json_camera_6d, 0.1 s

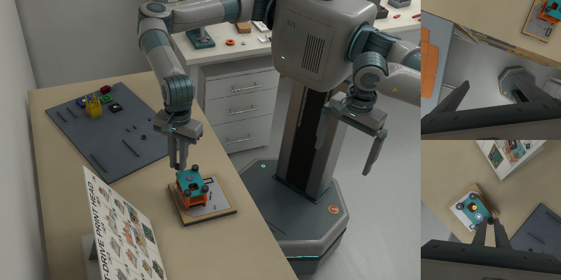R -93 70 1316, -5 76 65, -90 -31 30, 20. L 342 42 1178, -4 75 66, -74 -46 49, 128. Base. Camera 1043, 4 -75 -66
{"right": {"position": [-0.093, 0.070, 1.316], "rotation": [-0.425, 0.575, -0.699, -0.904, -0.309, 0.296], "gripper": 0.020}, "left": {"position": [0.342, 0.042, 1.178], "rotation": [-0.671, 0.469, -0.575, -0.741, -0.465, 0.485], "gripper": 0.128}, "base": [0.000, 0.000, 0.000]}

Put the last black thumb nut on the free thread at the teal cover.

{"right": {"position": [-0.093, 0.075, 1.323], "rotation": [-0.425, 0.575, -0.699, -0.904, -0.308, 0.296], "gripper": 0.000}, "left": {"position": [0.342, 0.042, 1.178], "rotation": [-0.671, 0.468, -0.575, -0.741, -0.464, 0.486], "gripper": 0.128}, "base": [0.000, 0.000, 0.000]}
